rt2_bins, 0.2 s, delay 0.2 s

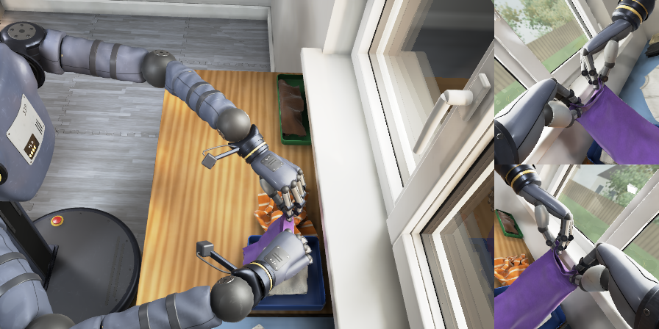R 710 -262 1005, 32 39 -86, 64 58 50, 0, tips 15 43 125, 21 54 127, 3 50 126, -13 47 122, -28 49 110. L 709 -175 1005, 33 -38 -86, -65 57 -50, 0, tips 15 -48 122, 23 -58 127, 4 -57 127, -12 -46 121, -27 -50 109. Base. Camera 577 -668 1846, 4 59 -80, 100 0 5

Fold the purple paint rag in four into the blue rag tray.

0 135 128 128 128 128 128 255 128 128 128 128 128 128 128 128 128 128 128 128 128 128 128 135 128 129 129 128 128 254 128 128 128 128 128 128 128 128 128 128 128 128 128 128 128 128 128 128
